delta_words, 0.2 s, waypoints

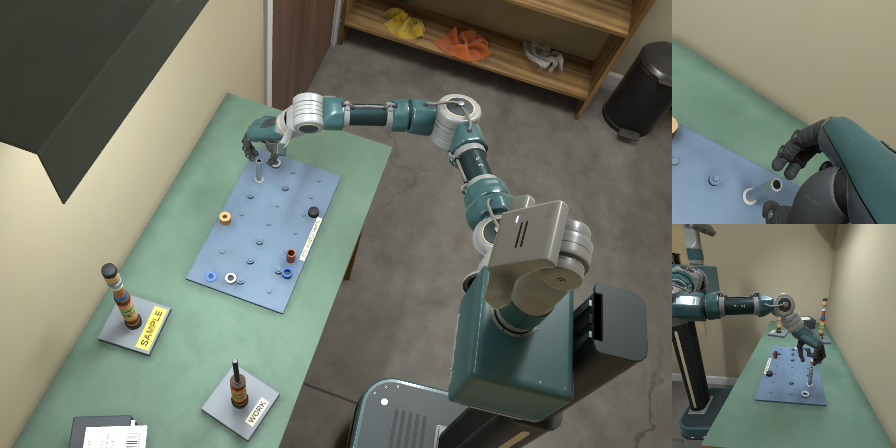R -64 1214 917, -1 100 -4, -92 1 40, 28, tips 15 25 124, 24 69 125, 6 68 125, -10 40 66, -21 39 60. Camera 1332, 8 85 52, 100 -10 0

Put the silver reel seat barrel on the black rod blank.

R down 4 away 6 cw 1 close 1t500501500i500499500m500500500r500500500l500500500
